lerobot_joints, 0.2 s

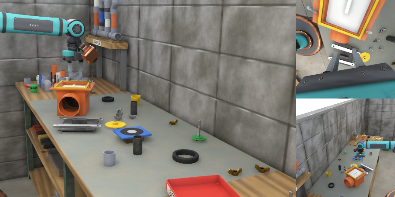R joints -25 -1 96 0 85 87, 594 253 228, 1 0 -100, 88 48 1, 40. Camera 780 -1529 547, 9 97 -24, 100 -9 2
{"j1.pos": -25.5, "j2.pos": -1.0, "j3.pos": 95.8, "j4.pos": -0.2, "j5.pos": 84.6, "j6.pos": 86.7, "grip.pos": 36}

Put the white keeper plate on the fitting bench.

{"j1.pos": -33.2, "j2.pos": 1.8, "j3.pos": 93.4, "j4.pos": 0.1, "j5.pos": 84.5, "j6.pos": 114.6, "grip.pos": 36}
